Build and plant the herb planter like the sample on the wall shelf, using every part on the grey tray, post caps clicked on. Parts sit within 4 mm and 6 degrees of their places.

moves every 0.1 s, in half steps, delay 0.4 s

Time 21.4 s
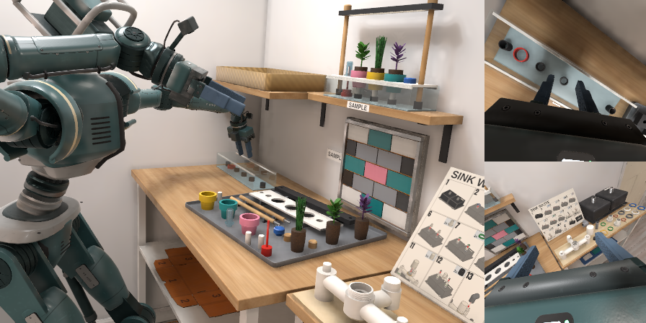C514 R504525453592540499499500400110e393514410 L513608715524594524570500428042e433547669

L499554498
L500540500
L500526500
L500512500
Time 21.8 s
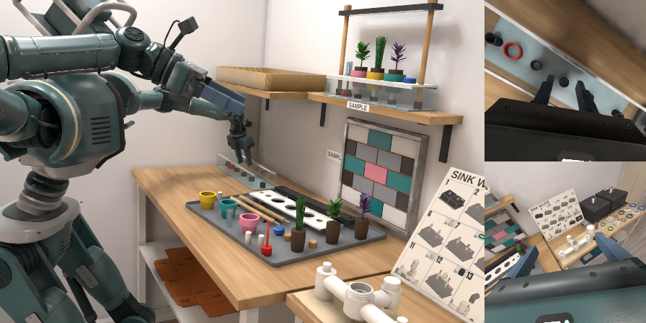C514 R504525453592540499499500400110e393514410 L513618714524594524570500429042e434549668

L500504500
hold
L499500498500500500460
L500500500500500500460
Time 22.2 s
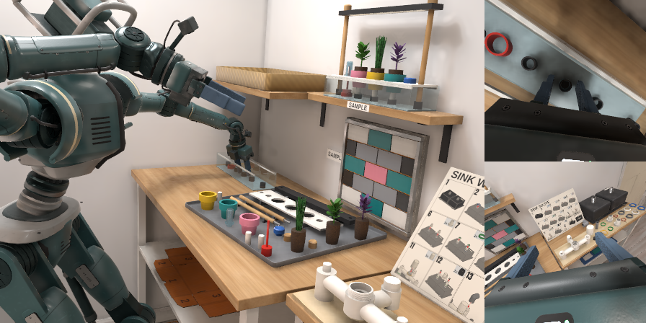C514 R504525453592540499499500400110e393514410 L513627714524594524570500428042e436552667

L500500500500500500461
L500500500
hold
hold
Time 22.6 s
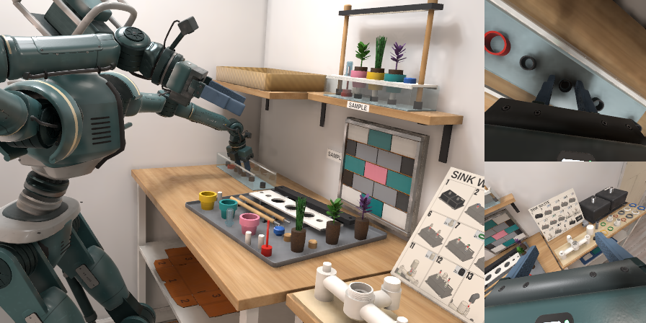C514 R504525453592540499499500400110e393514410 L513627714525594524570500428030e436552667

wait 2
L496482499
L490464495500498500500
L473456482499494498500
L449462462499490498500
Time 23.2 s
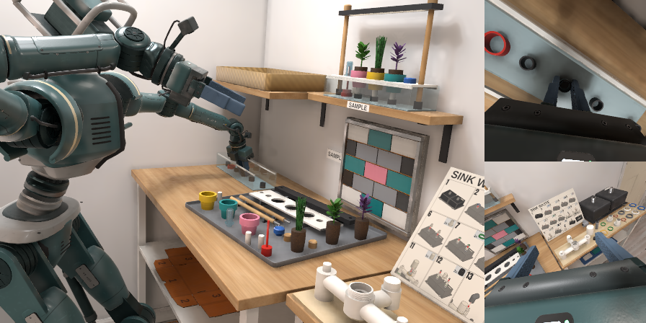C514 R504525453592540499499500400110e393514410 L513627713525594524570500428022e437552667

L428480450500486500500
L418494443500484500500
L414500440500484500500
L414498438497486499500
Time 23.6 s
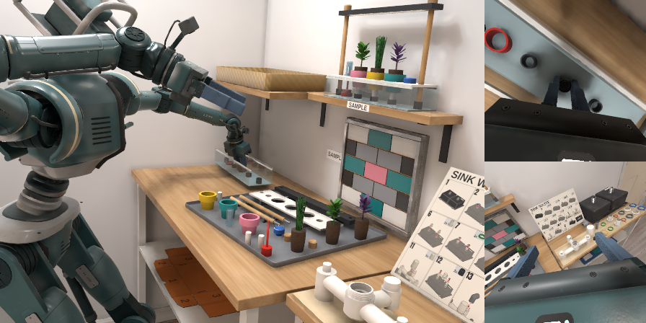C514 R504525453592540499499500400110e393514410 L508622711523594525572500431022e431549669

L412496439497486499500e422480501
L413496441500484500500e423488496
L414494440500484500500e430488492
L417494441498484501500
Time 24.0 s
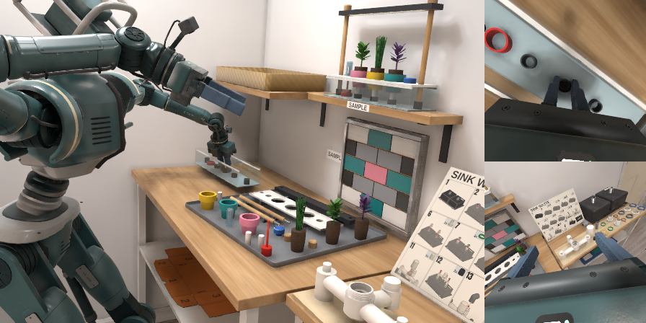C514 R504525453592540499499500400110e393514410 L491621699521594528580501440022e413544673

L423498448498486501500
L437506458500488500500
L459518474500492500500
L480524486500496500500
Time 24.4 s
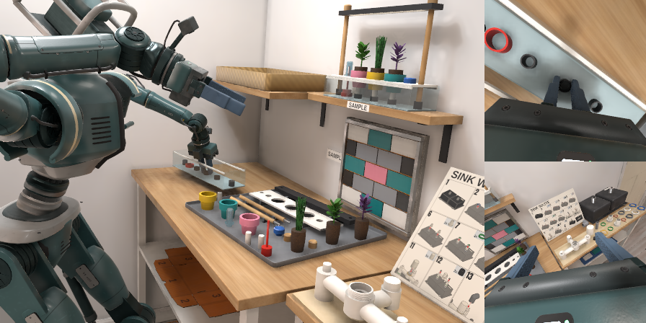C514 R504525453592540499499500400110e393514410 L471621685517594530587500451022e393539671

L494516494
L499502496
hold
hold
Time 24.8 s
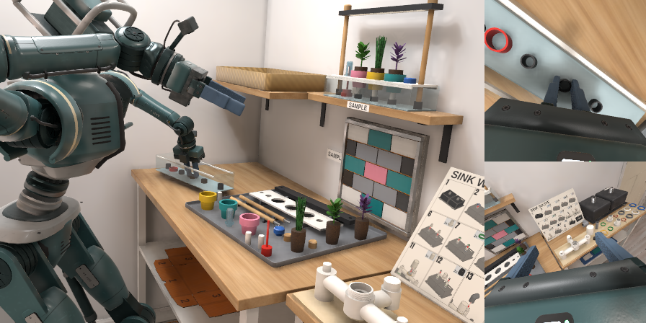C514 R504525453592540499499500400110e393514410 L461625678515594531590500457022e388537670

L500498500
L500500500
L500504500
L500506500
L499508498
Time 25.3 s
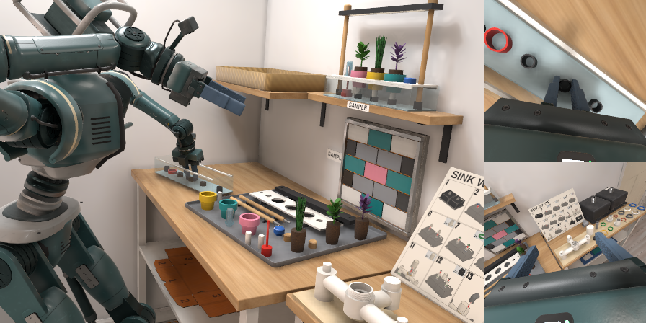C514 R504525453592540499499500400110e393514410 L461625678515594531590500457022e389537670

L499506498
L499506498
L499496498
hold
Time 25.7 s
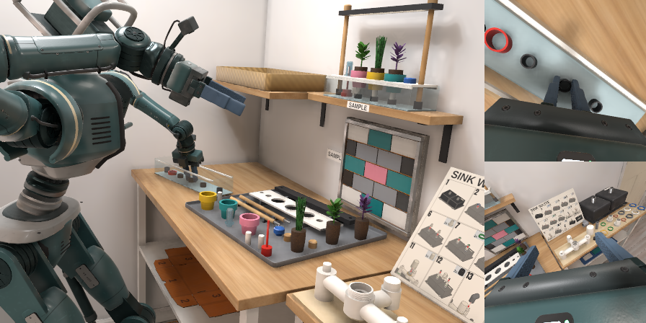C514 R504525453592540499499500400110e393514410 L461627678515594531590500457022e390537670

L500496500
hold
hold
hold
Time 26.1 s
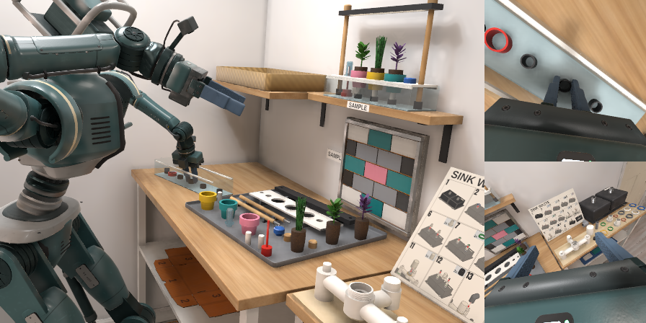C514 R504525453592540499499500400110e393514410 L461628678515594531590500457022e390537671

L500500500500500500514
hold
hold
L500500500
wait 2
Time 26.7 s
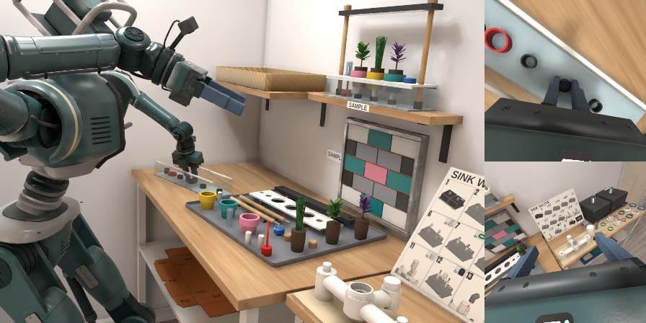C514 R504525453592540499499500400110e393514410 L461628678515594531590500457031e390537671

L500482500
L500462500
L499440498
L503428495498500501496
L514430472494498502500e491502497
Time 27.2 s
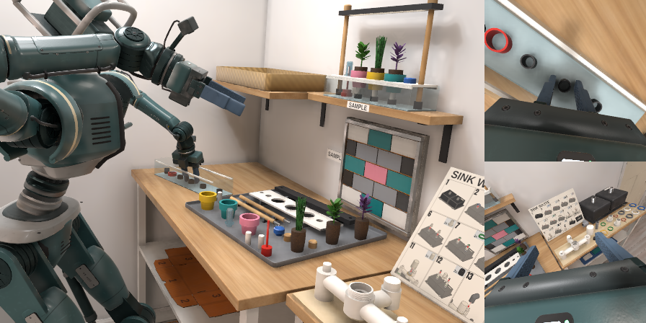C514 R504525453592540499499500400110e393514410 L461626678515594531590500457036e389536670

L528444446491496503500e519514506
L540466423487496506500e545518514
L545486413485496507500
L547496408485496507500
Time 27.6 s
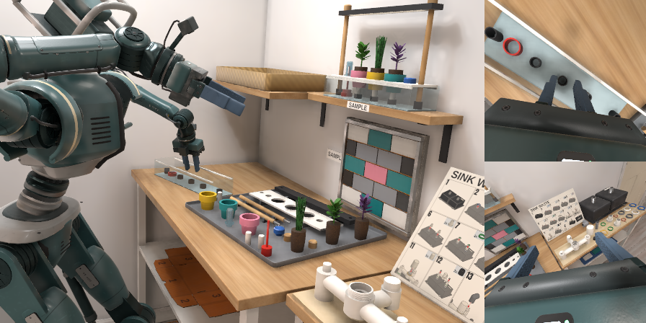C514 R504525453592540499499500400110e393514410 L462614677515594530590500457032e385534669

L550496409485496505500
L550498409485496505500
L550496409485496507500
L550496409484496508500
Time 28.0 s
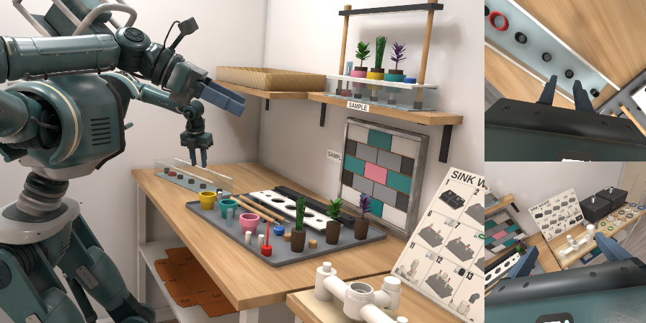C514 R504526453592540499499500400110e393514410 L470608661510597521592499460032e393538671

L548496412484496508500
L541504421485496507500
L533514436487496504500e561512486
L521524461491498503500e537506490
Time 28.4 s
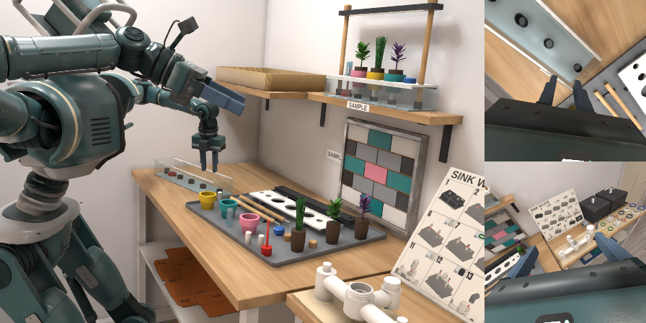C514 R504525453592540499499500400110e393514410 L481607641505599511593500463032e412543673

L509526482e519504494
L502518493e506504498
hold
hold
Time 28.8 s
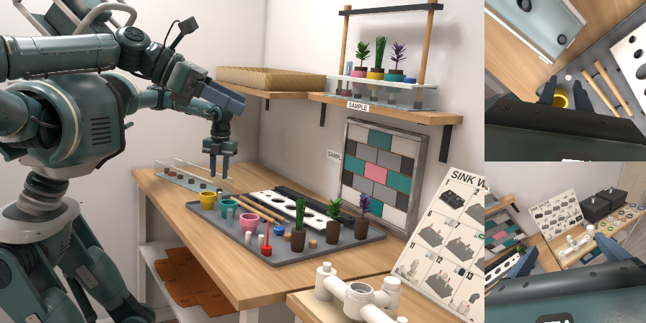C514 R504525453592540499499500400110e393514410 L490608626500600501594500465032e429547670

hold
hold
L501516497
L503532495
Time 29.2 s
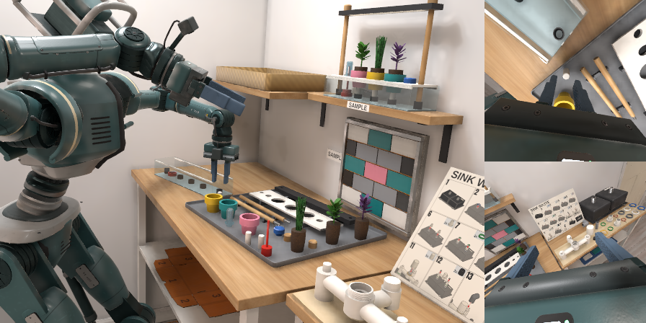C514 R504525453592540499499500400110e393514410 L490611624500600500594500465032e431548669

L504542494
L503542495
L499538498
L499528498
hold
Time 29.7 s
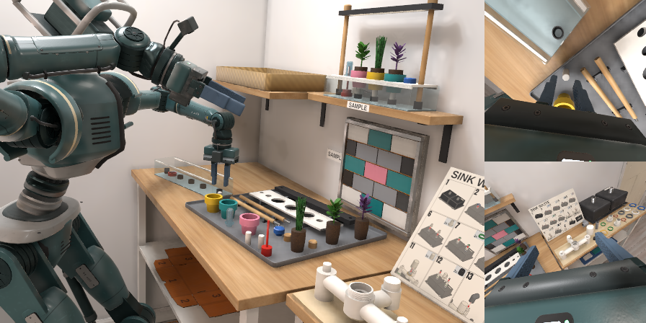C514 R504525453592540499499500400110e393514410 L491616624500600500594500465032e433549669

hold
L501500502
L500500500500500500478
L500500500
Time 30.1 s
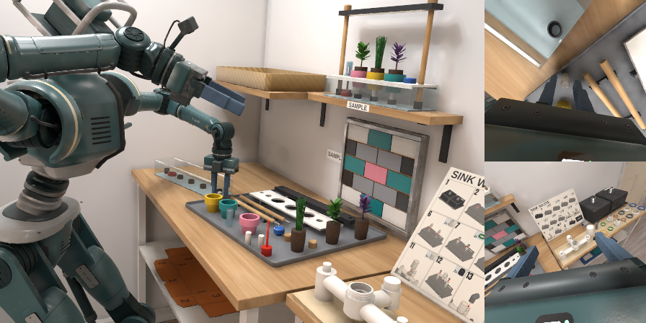C514 R504525453592540499499500400110e393514410 L491623623500600500594500465032e434551668

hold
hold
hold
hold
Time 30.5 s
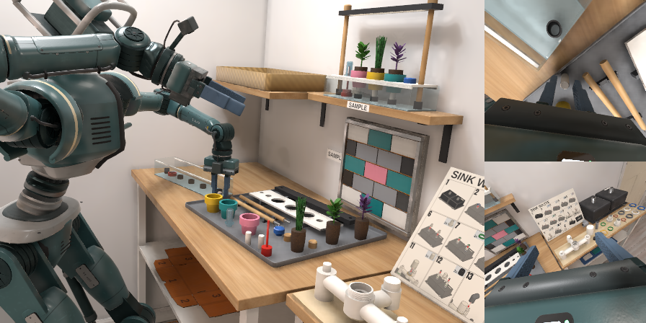C514 R504525453592540499499500400110e393514410 L491623623500600500594500465027e434551668

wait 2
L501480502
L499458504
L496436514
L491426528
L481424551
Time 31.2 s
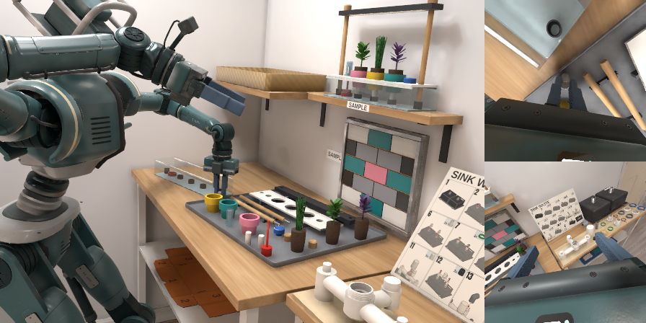C514 R504525453592540499499500400110e393514410 L491623623500600500594500465015e434551668

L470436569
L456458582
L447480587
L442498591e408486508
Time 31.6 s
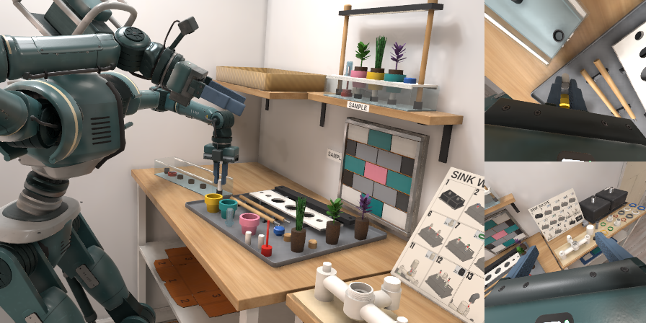C514 R504525453592540499499500400110e393514410 L490611626500600500594500465015e429548670

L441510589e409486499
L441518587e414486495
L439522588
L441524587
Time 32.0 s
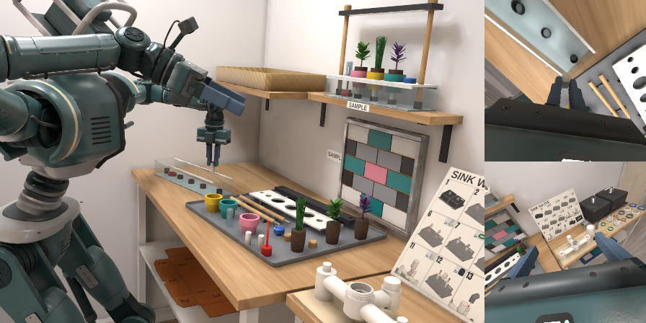C514 R504525453592540499499500400110e393514410 L480601645500600500594500465015e408542673

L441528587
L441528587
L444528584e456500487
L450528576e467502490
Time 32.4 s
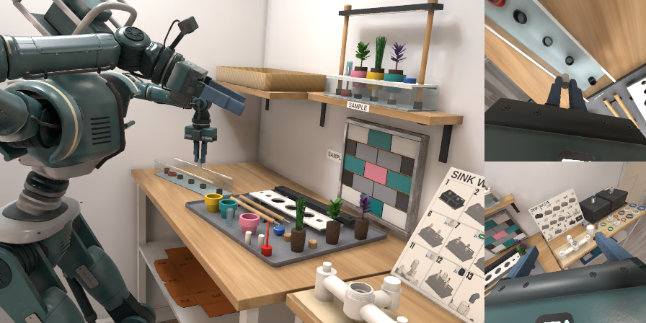C514 R504525453592540499499500400110e393514410 L468604662500600499594500465015e395539672

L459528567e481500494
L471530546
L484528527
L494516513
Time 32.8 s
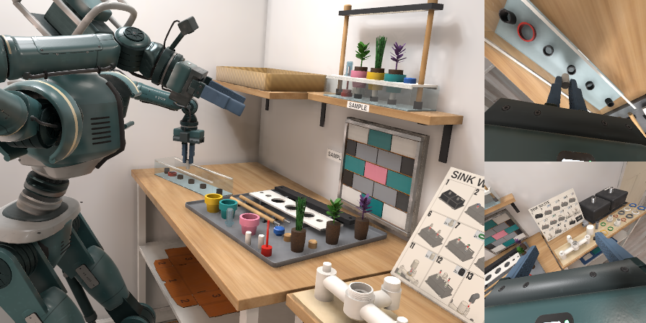C514 R504525453592540499499500400110e393514410 L455610680500600499594500465015e384537669

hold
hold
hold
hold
